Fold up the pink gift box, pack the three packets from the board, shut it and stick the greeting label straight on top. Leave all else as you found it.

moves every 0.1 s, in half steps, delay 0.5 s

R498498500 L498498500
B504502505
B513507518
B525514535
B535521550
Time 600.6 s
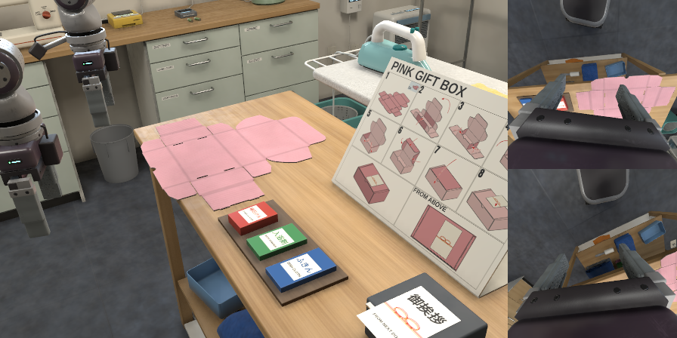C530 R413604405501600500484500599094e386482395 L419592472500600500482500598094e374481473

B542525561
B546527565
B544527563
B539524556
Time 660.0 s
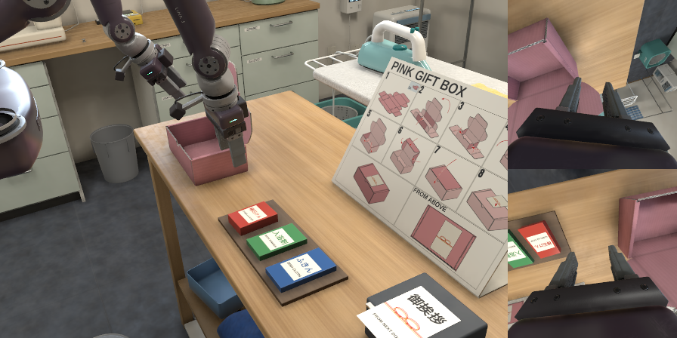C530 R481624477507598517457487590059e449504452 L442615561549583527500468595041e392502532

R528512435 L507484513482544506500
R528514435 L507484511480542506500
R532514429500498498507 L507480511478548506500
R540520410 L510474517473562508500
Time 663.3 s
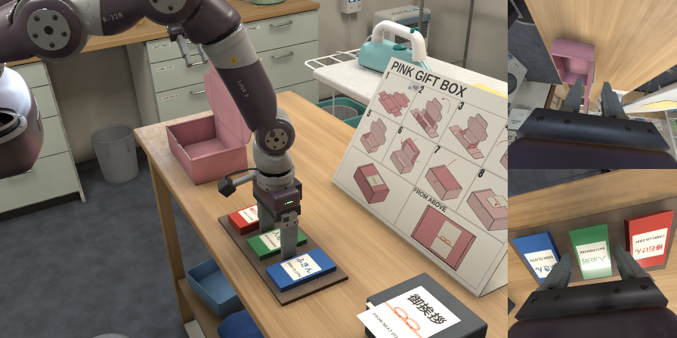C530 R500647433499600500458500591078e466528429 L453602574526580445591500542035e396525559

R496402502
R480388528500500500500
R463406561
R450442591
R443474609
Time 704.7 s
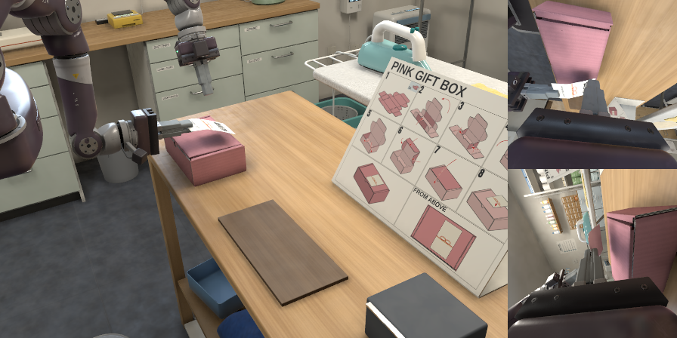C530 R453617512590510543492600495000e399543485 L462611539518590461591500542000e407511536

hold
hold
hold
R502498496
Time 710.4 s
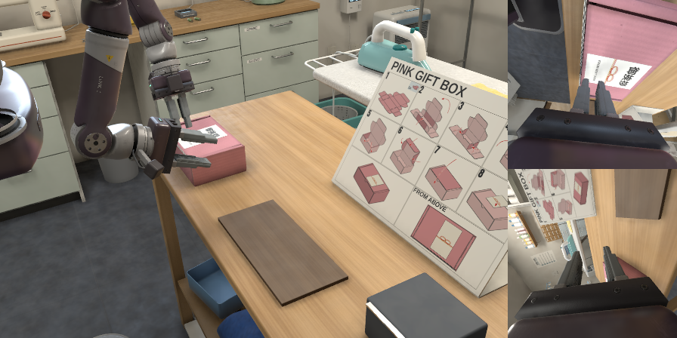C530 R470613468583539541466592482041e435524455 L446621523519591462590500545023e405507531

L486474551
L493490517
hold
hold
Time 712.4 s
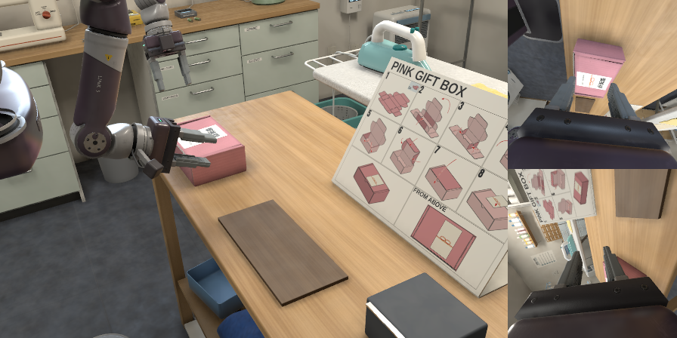C530 R470613468583539541466592482041e435524455 L440608548519591462589500545061e395502543

done
